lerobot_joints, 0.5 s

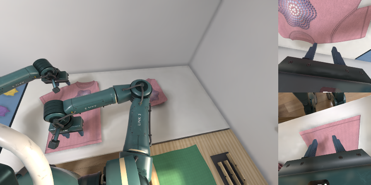R joints 94 21 -89 122 -85 91 -77, 306 -25 840, -2 -2 -100, 3 100 -2, 50. L joints 93 15 -94 68 -104 75 -126, 630 63 842, 38 -1 -93, 2 100 0, 50. Torso joints 251. Base. Camera 51 -209 1444, 58 -21 -78, -22 -97 10
{"right_j1.pos": 94.1, "right_j2.pos": 20.7, "right_j3.pos": -89.3, "right_j4.pos": 121.6, "right_j5.pos": -84.6, "right_j6.pos": 90.5, "right_j7.pos": -77.4, "right_grip.pos": 45, "left_j1.pos": 93.1, "left_j2.pos": 15.2, "left_j3.pos": -93.7, "left_j4.pos": 68.3, "left_j5.pos": -104.2, "left_j6.pos": 75.0, "left_j7.pos": -125.6, "left_grip.pos": 45, "t1.pos": 250.6, "forward.pos": 0.0, "left.pos": 0.0, "turn_left.pos": 0.0}

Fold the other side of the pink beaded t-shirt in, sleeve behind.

{"right_j1.pos": 91.4, "right_j2.pos": 12.2, "right_j3.pos": -91.8, "right_j4.pos": 116.2, "right_j5.pos": -88.4, "right_j6.pos": 88.4, "right_j7.pos": -74.4, "right_grip.pos": 45, "left_j1.pos": 90.1, "left_j2.pos": 10.0, "left_j3.pos": -94.8, "left_j4.pos": 60.5, "left_j5.pos": -106.4, "left_j6.pos": 70.6, "left_j7.pos": -126.9, "left_grip.pos": 45, "t1.pos": 250.7, "forward.pos": 0.0, "left.pos": 0.0, "turn_left.pos": 0.0}
